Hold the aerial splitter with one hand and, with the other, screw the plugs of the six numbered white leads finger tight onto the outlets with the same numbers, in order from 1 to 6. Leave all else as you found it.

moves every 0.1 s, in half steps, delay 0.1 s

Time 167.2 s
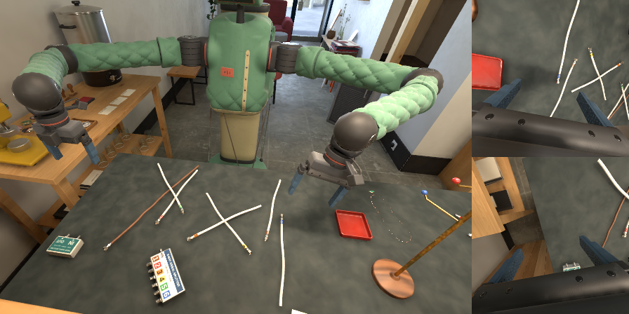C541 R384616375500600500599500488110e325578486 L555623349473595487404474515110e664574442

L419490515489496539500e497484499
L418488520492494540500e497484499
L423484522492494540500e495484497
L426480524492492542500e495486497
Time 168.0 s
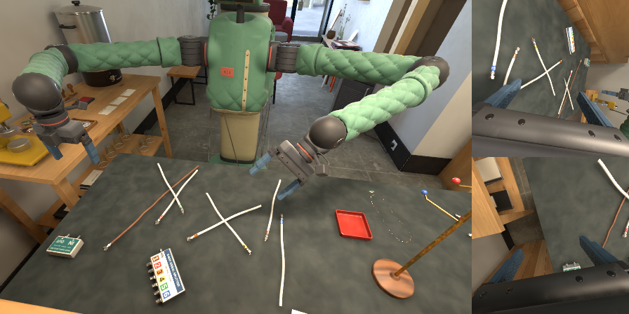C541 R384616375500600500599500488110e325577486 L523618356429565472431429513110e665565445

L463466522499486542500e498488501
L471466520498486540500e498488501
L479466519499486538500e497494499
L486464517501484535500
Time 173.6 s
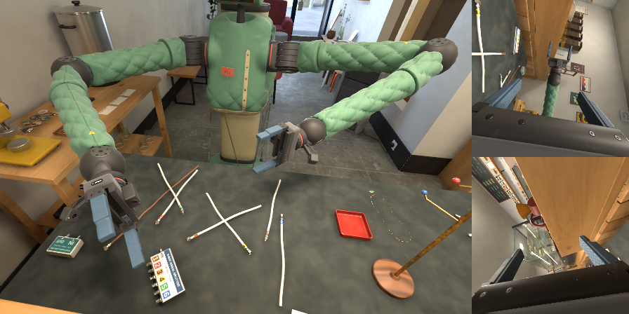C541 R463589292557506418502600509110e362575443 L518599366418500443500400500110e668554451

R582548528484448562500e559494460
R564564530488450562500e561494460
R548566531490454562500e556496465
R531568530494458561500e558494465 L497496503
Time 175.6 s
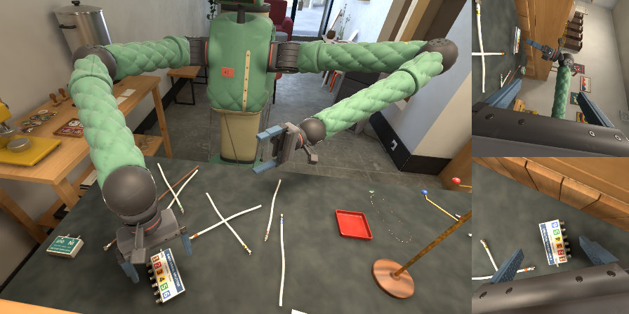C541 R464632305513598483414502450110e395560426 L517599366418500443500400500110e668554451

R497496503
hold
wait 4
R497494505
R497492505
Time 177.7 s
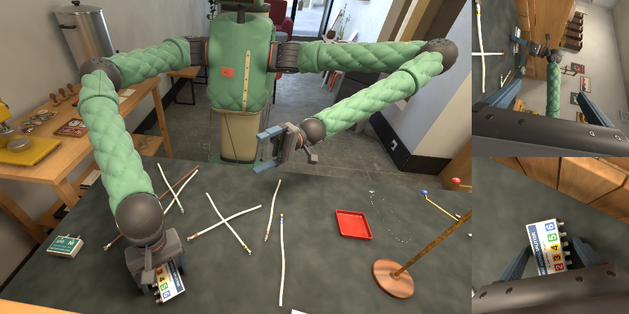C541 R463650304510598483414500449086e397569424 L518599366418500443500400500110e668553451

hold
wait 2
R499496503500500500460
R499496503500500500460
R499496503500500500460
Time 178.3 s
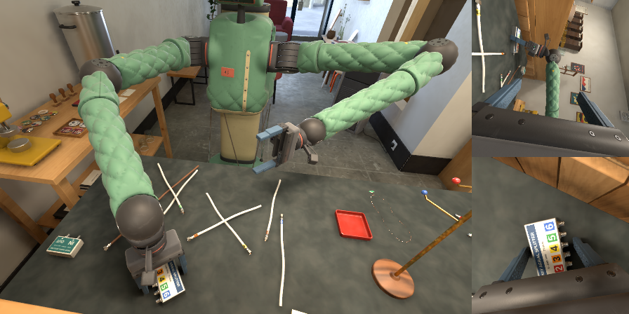C541 R462651304510598483414500449085e397570424 L518599366418500443500400500110e668554451

R499496503500500500460
R499496503500500500490
R499496503500500500490
R499496503500500500490
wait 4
R499478503 L497496503500500500460
R499456503 L497496503500500500460
R499434504498502501500 L499496503500500500460
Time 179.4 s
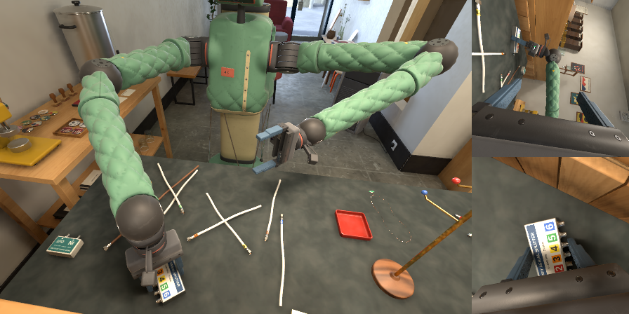C541 R463650304510598483414500449067e397569424 L517599365418500443500400500110e668554451

R502426508498506501500 L499496504498500501460
R509428514500514500500 L499496504498500501469
R515440522502522499500
R520452531500530500500
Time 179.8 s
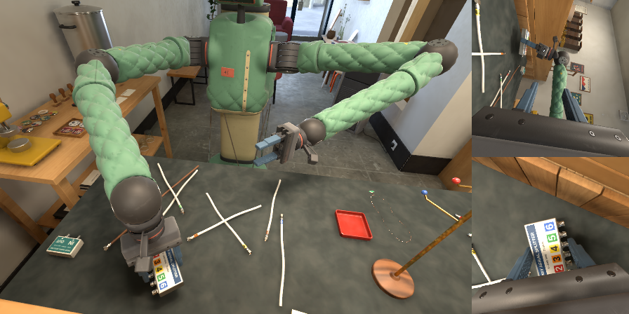C541 R463637305509598482411500454067e396562425 L518599366418500443500400500045e668554451

R524458536500536500500
R525460538500540500500
R525462538500540500500 L497496503
R525462538500540500500
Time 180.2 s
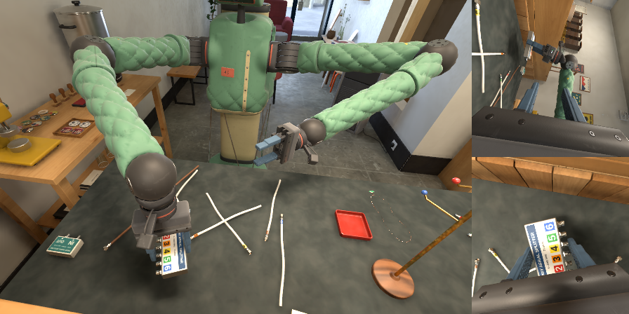C541 R468628312504598481403500477067e395553427 L518599366418500443500400500045e668554451

R525462538500540500500
R525462538500538500500e527470498
R525460538500538500500e529468499
R525460540502540499500e529470499
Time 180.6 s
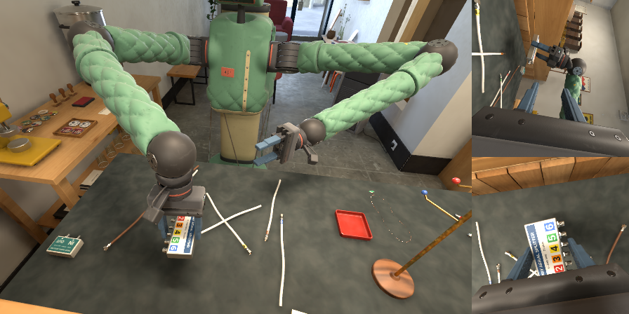C541 R474621319499598480400500505067e396544429 L518599366418500443500400500045e668554451

R525462540502540499500
R525462540500540500500
R525462540500540500500
R525460540500540500500
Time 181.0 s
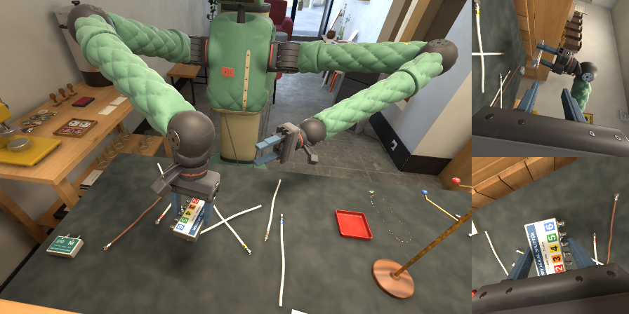C541 R479615327493598481406500533067e400536431 L518599366418500443500400500045e668554451

R525462538500538500500
R525462538500538500500
R525462540500540500500
R527462540500538500500
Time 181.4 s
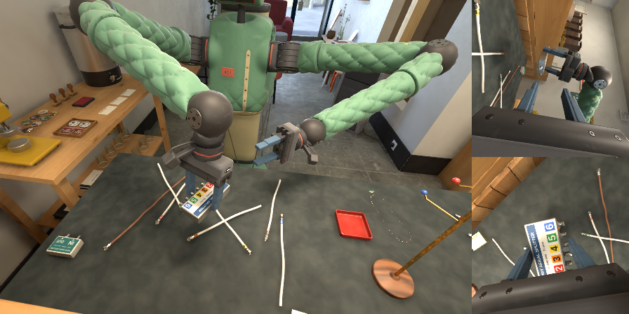C541 R485607335488598484419500558067e403528433 L518599366418500443500400500045e668554451

R530466543500534500500
R537474543502524499500
R539480542500516500500e534488495
R537490537500508500500e532494494
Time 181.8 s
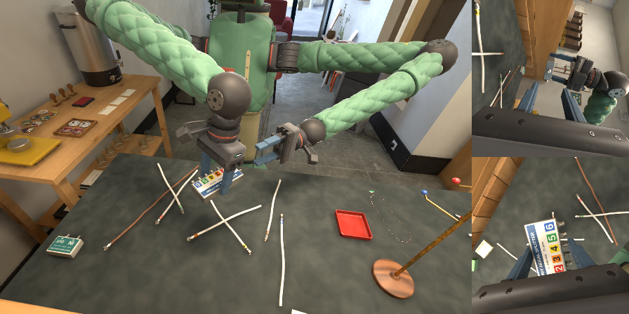C541 R492601343485598487435500576067e408522435 L518599366418499443500400500045e668554451

R531494530e527502492
R518496517e520510490
R504496507e513512489
hold
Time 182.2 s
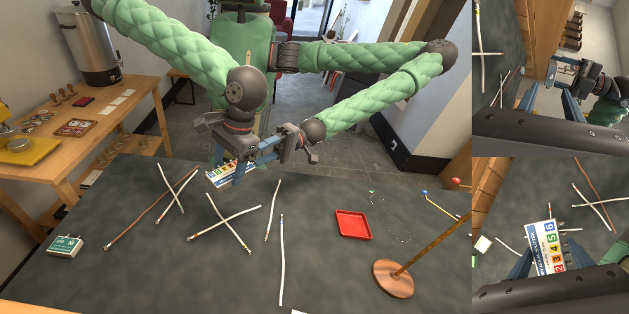C541 R498601348484598487437500578067e411519435 L518599366418499443500400500045e668554451

hold
hold
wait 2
L497496503
L495496504
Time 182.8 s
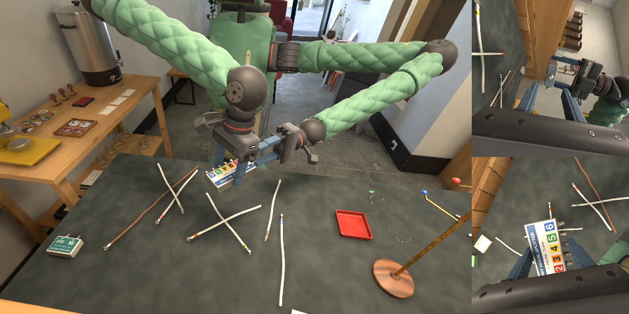C541 R498601348484598487437500578067e411519435 L518599366418500443500400500045e668554451

hold
hold
hold
L488496495e490516482
L477496486502498499500e483526472
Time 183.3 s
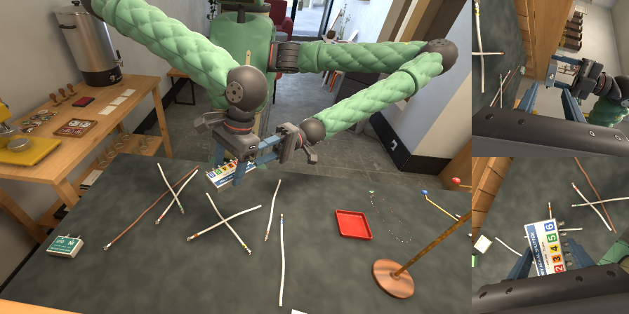C541 R498601348484598488437500578067e411519435 L517599366418500443500400500045e668554451

L466498477503498501500e470522459
L461500475e460510454
L456496474
L458496473
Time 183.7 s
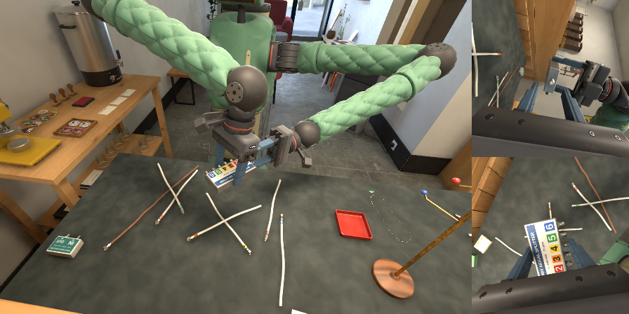C541 R498601348484598488437500578067e411519435 L511599361418500443501400499045e663555445

L459496475
L461496477
L465496482
L472496486
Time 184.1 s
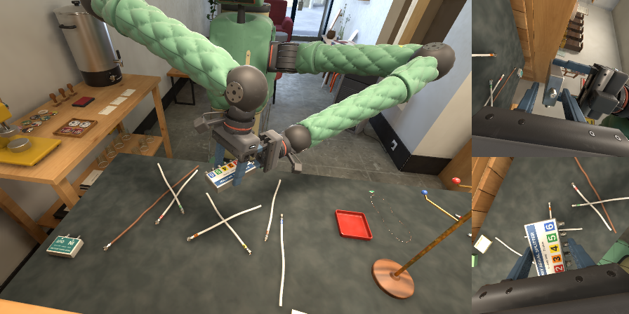C541 R498601348484598487437500578067e411519435 L503599355418500443501400499045e655553438

L484496495
hold
R499494504
hold
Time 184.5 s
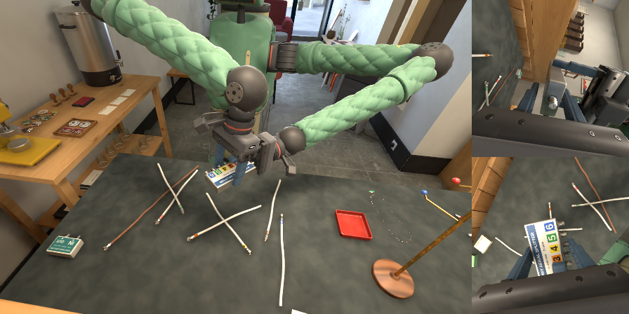C541 R498601348484598488437500578067e412518435 L500599353418500443501400499045e652553435

L499496503500500500460
L499498503500500500460
L499498503500500500460
hold
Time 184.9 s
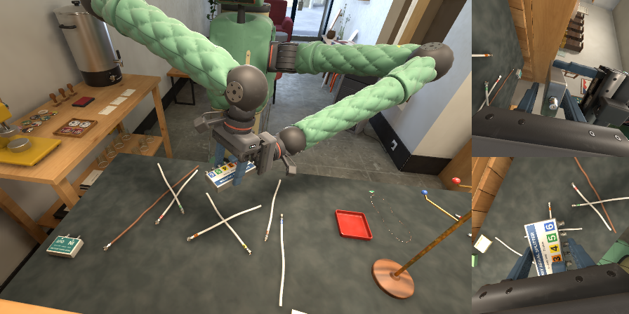C541 R498600348484598488437500578067e411518436 L500599353418500443501400499045e652553435

L497496503500500500476
hold
hold
R499496503
hold
hold
L499496503
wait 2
R499498503499500498518
hold
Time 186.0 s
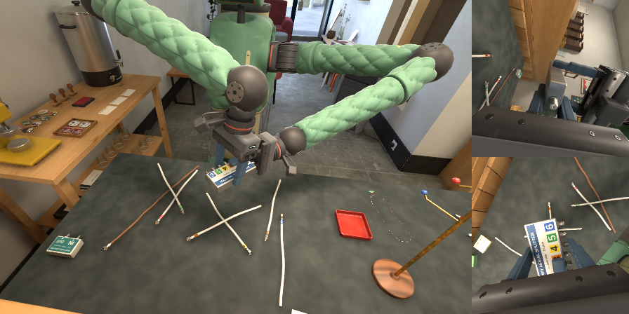C541 R498600348484598488437499578067e412519435 L500599353418500443501400499022e652553435

hold
R497496503 L497494503
hold
hold
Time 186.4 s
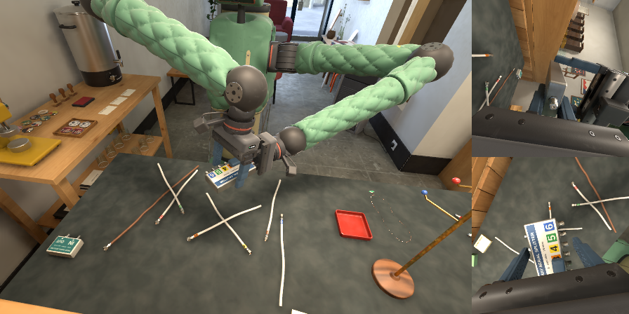C541 R498601348485598488437500578085e411519435 L500599353418500443501400498022e652553435

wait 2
R496480499
R491462497
R482442491
R474438483
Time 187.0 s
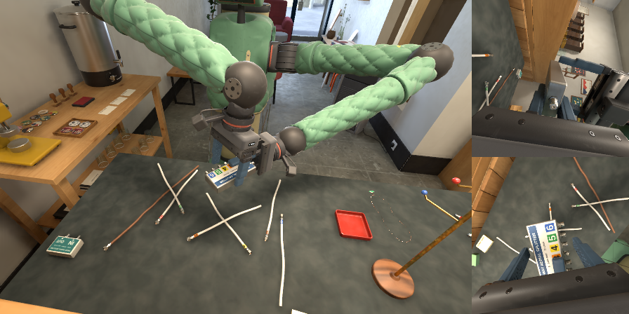C541 R498597348485598488437500578085e411518436 L500599353418500443501400499022e652553435

R459448471
R445466459
R430482445
R427494435498498501500 L499496503499500503500
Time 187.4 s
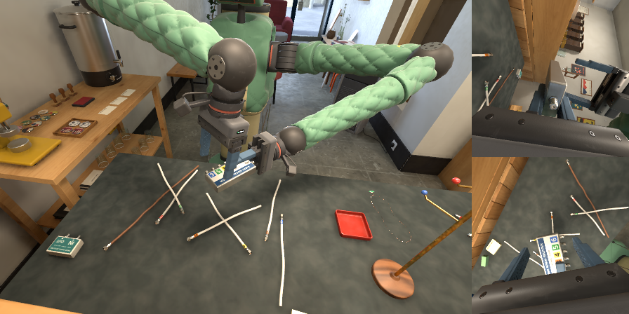C541 R490587342485598488437500578085e408516438 L500599353418500443501400499022e652553435

R444504428498494501500 L511488507494500506500e511530501
R473510422498490501500 L528482514489500512500e526548511
R509518417499486503500 L544474520485502519500
R535522411497480503500 L552468525483502524500
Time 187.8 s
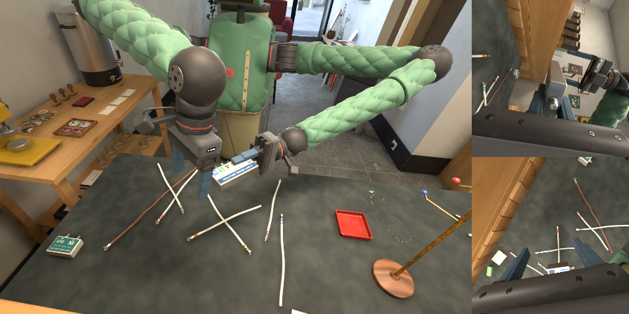C541 R479588327485598487434500576085e409523434 L503598354418495442505400502022e655556437

R548528407496478501500 L557466528481504527500
R547528412496478501500 L557464528479504528500e534558527
R547532422498478501500 L557466528479504528500
R549534443496478501500 L555464529479502528500
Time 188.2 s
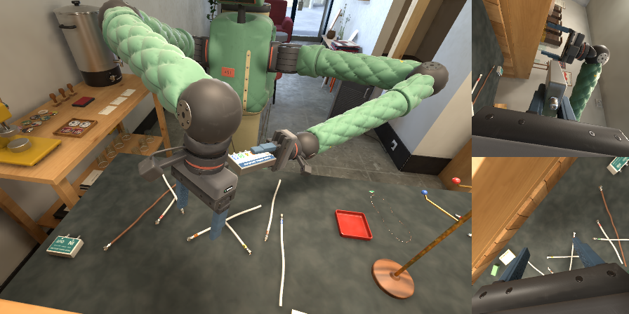C541 R487594308486598485425500566085e426534425 L515592358420473446523404514022e666570444

R551540482496482499500 L557466528479502528500
R556546518496484499500 L560464529479502528500e519528521
R556552550498486501500e511516496 L560466529479504528500e516522518
R555556567498488501500 L559466527479504528500e513522515
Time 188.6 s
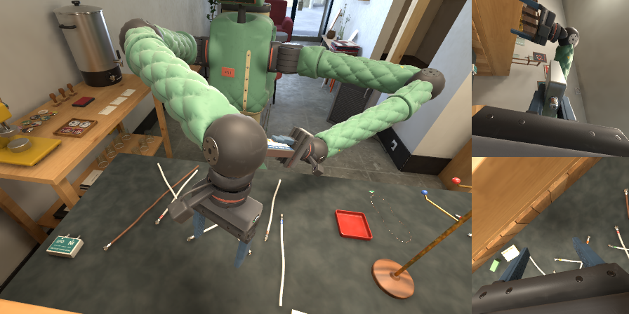C541 R498603302488598482417500555085e436542421 L527586364427451453541413526022e672577451

R553556574498488501500 L559468527479502528500e510522512
R553562575500488500500 L561468527479502528500e510520512
R555558573500488500500 L561468527479502528500e507518508
R555558573500488500500e512518492 L563468526479502528500e507516508
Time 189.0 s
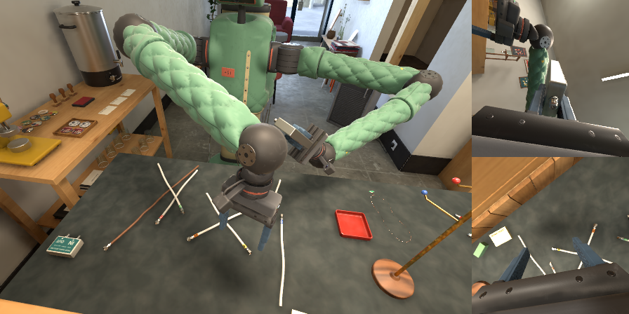C541 R509615316489597479412500547085e432540422 L540580369437432462557427537022e676580456

R555556575500488500500e512520492 L563468528479502528500e504514507
R553556574500488500500 L562468529481502527500e503514503
R553558574500488500500 L562468529481504527500e503512501
R551554568499488498500 L558470526481502527500
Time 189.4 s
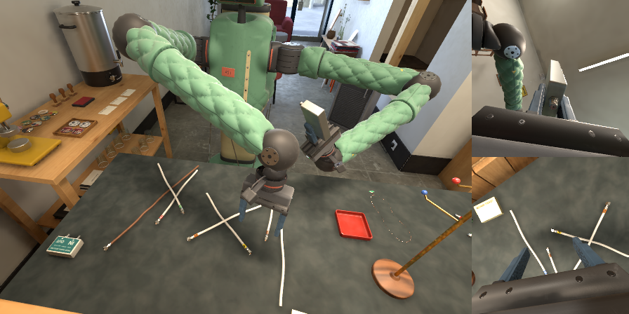C541 R521628330490597478408500540085e432540422 L554574375451417474570445545022e679583460

R544546559500490500500 L551474522482502523500
R532534547500492500500 L537480518486502517500
R517518528 L520486510493500511500
hold
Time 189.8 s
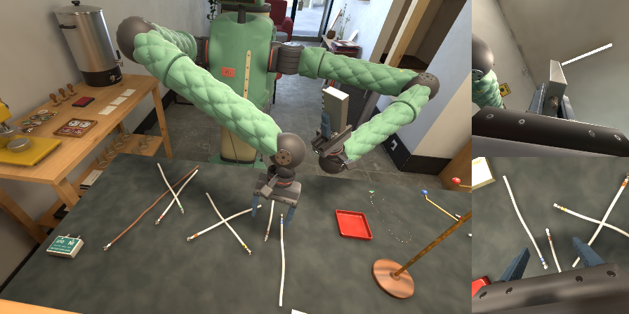C541 R530638342492597477406500533085e434541421 L564570379464408485578461549022e680585462

hold
hold
hold
hold
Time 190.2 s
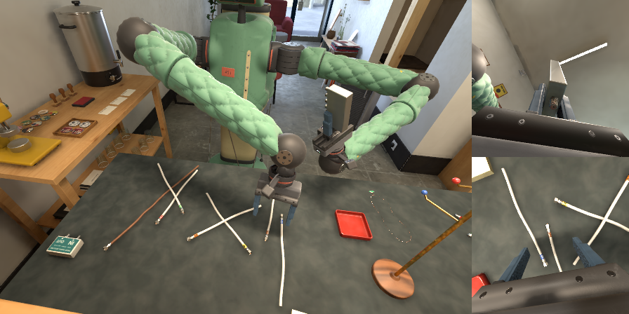C541 R531639343492597477405500532085e434541421 L565569380466407486579464549022e680585462

hold
R499496503500500500460
R499496503500500500460
R499498503500500500460
R499498503500500500460
R499496503500500500460
